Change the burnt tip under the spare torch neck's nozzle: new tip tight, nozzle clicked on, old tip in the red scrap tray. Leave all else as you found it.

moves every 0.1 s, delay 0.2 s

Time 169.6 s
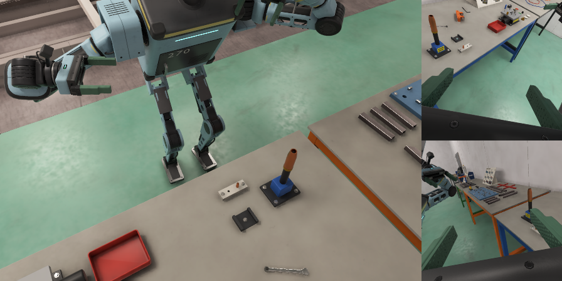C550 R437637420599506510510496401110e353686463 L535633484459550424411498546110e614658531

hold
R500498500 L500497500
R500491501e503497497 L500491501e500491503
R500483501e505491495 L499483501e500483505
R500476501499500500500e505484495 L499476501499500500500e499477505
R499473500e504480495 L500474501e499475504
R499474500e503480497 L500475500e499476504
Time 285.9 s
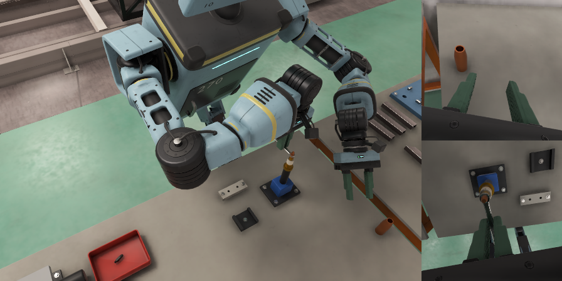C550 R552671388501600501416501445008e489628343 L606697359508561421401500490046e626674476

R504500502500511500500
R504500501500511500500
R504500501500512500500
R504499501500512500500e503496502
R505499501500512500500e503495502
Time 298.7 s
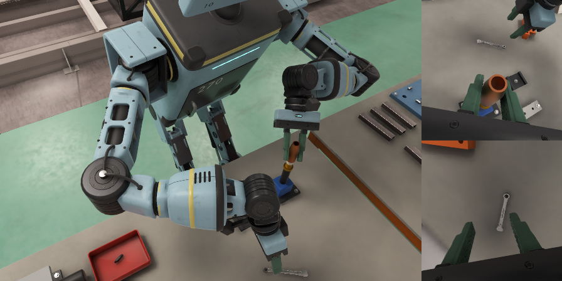C550 R540691317528592471470537588053e446642336 L556671373493566425400500509025e621664453

R488479499486489496505
R487479499486489497500
R487479499485489498505
R487479499484489498500
R488479500484490498503
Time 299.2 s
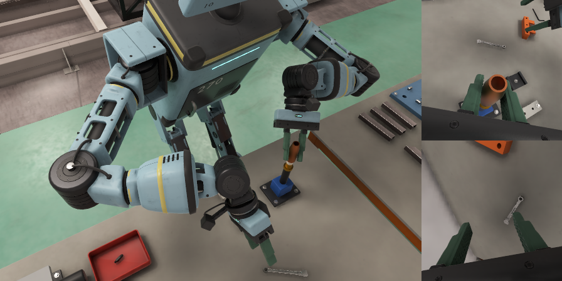C550 R533679317542579456457561567067e431639338 L556671373493566425400500509025e621664453

R489481500486492498500e479493508
R491485500489494499500
R495491500494496500500
hold
hold
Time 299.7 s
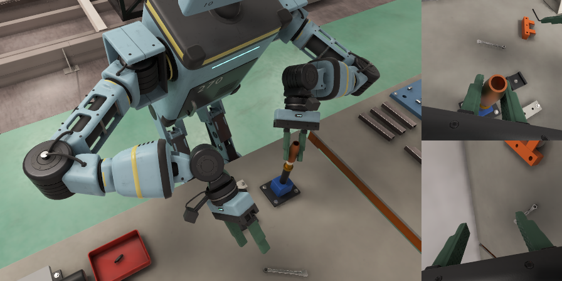C550 R527669317552565444451576542070e421637342 L556671373493566425400500509025e621664453

hold
L500506500
L500512500
L501514500
L501511500
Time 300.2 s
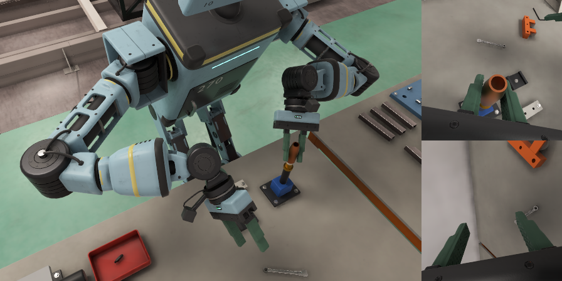C550 R527669317552565445450576542070e421637342 L556674373493566425400500509025e621665454

L500509500
L500509500
L500510500
L500509500
L500511500
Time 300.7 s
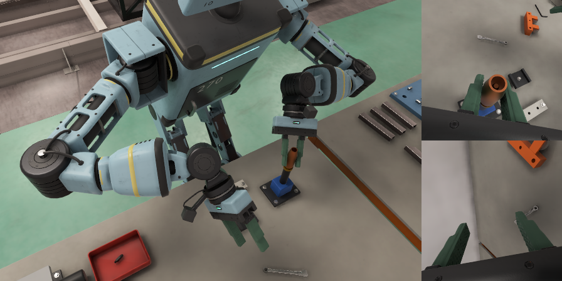C550 R527669317552565445450576542070e421637342 L556678373493565425400500509025e620668456

L500512500
L500510500
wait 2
L500506500
L500503500
L500500500
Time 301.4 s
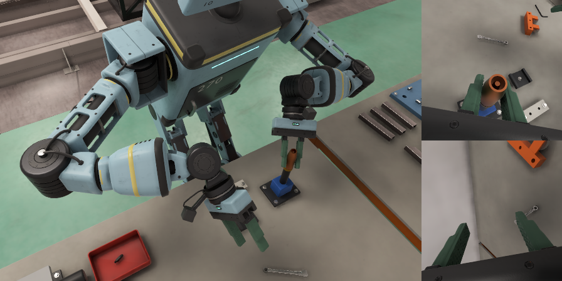C550 R527669317552565445450576542070e421637342 L556679373493565424400500509025e620669457

L500498500
L500497500
hold
hold
L500498500
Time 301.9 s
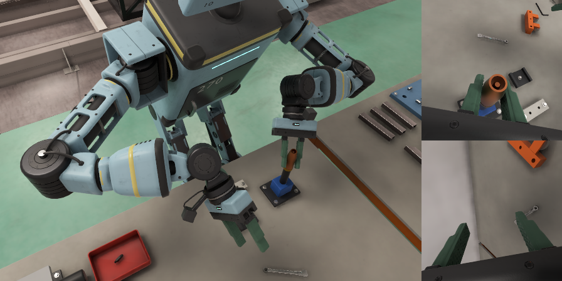C550 R527669317552565445450576542070e421637342 L556679373493566425400500509025e620669456

L500500500500500500525
hold
hold
hold
L500500501
L501492504
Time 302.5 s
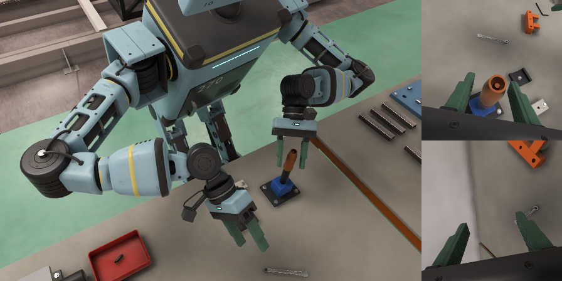C550 R527669317552565445450576542070e421637342 L556679373493566425400500509050e620669456

L501483507
L501476511
L501472513500500499504e507482495
L506471513500499500500e508480497
L512473512500497500500e509482502
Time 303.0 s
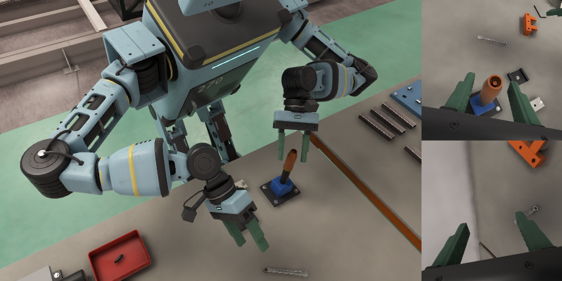C550 R527669317552565445450576542070e421637342 L557671377493566425400500509050e622663455

L526480510501494500500
L539487508501492500508
L548494506501490500500
L551497505501488500505
L550499504501488500500
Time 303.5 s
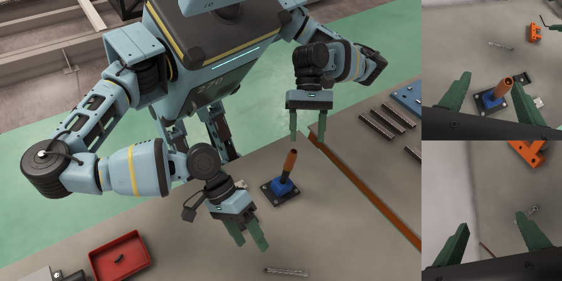C550 R527669317552565445450576542070e421637342 L570660382500566425400500500062e629657463

L546499504500489500503
L535499503500492499500
L524499502500494499500
L512500501
hold
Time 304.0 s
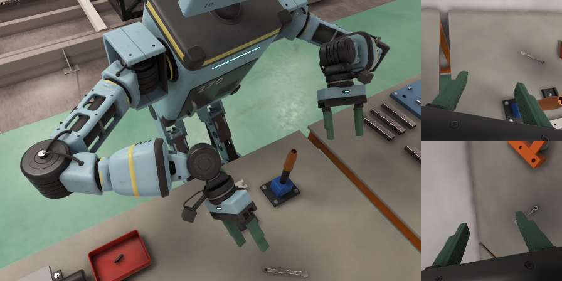C550 R527669317552565445450576542070e421637342 L593660384514567427402500481070e633656476

hold
L500500500
hold
hold
hold
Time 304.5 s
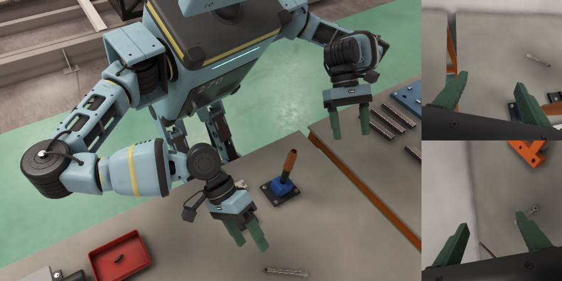C550 R527669317552565445450576542070e421637342 L595660385515567427402501480070e633656476

hold
hold
hold
hold
hold
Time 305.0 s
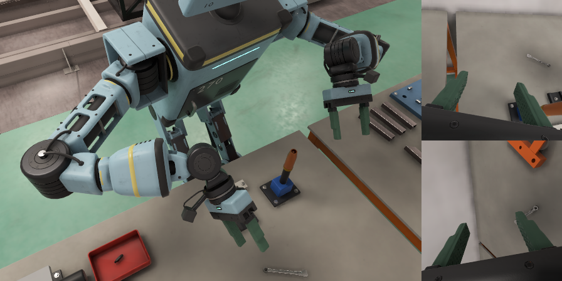C550 R527669317552565445450576542070e421637342 L595660385515567428402501480070e633656476

done
